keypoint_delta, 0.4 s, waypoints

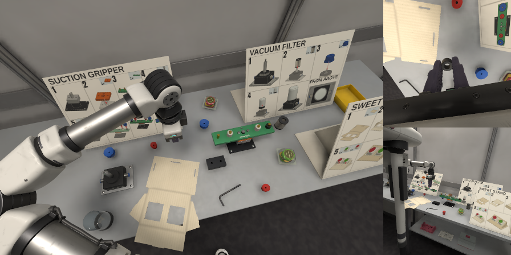R -75 503 254, -1 100 -1, -21 1 98, 19. Base. Camera 655, -3 87 49, 100 4 0

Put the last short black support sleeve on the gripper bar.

R641493520498501518506501482 B500500500
